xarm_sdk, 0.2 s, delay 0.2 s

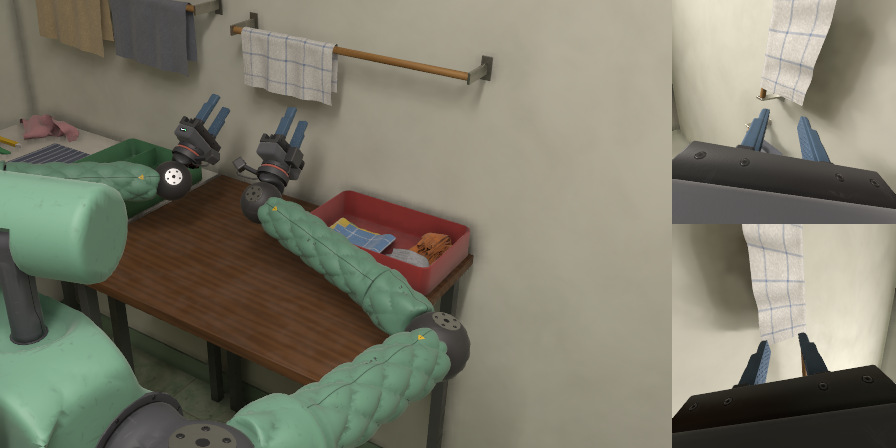R 903 231 295, 78 15 60, -62 12 78, 40. L 892 444 282, 80 0 60, 60 0 -80, 40. Camera -357 -710 903, 73 48 -48, 56 -83 2
right.set_servo_cartesian([902.5, 230.5, 294.9, 52.2, 10.5, 92.5])
right.set_gripper_position(311)
left.set_servo_cartesian([892.2, 443.6, 282.4, -53.0, -0.1, -90.2])
left.set_gripper_position(311)

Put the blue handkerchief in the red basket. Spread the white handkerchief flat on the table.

right.set_servo_cartesian([899.8, 213.8, 288.0, 52.2, 0.4, 90.3])
left.set_servo_cartesian([899.6, 444.3, 285.0, -52.1, -0.2, -90.1])
